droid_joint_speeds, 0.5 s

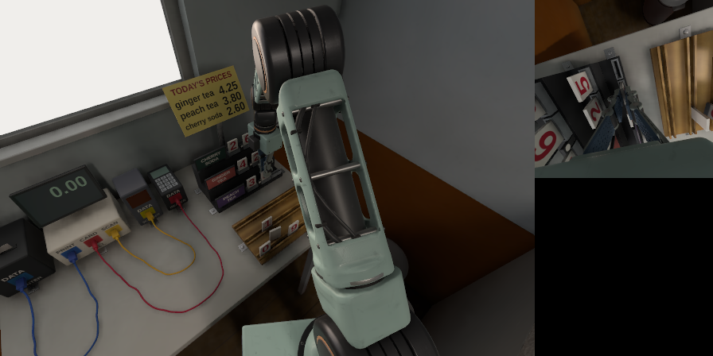R joints -16 43 -11 90 10 47 59, 577 83 55, 1 0 -100, -85 -53 -1, 8. Torso joints 342. Base. Head -5 48. Camera -2 128 665, 67 -6 -74, -9 -100 0

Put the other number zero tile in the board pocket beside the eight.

[0.00, -0.03, -0.01, -0.01, -0.01, 0.04, 0.00, 0.88, 0.000, 0.000, 0.000, 0.000, 0.00, 0.00]
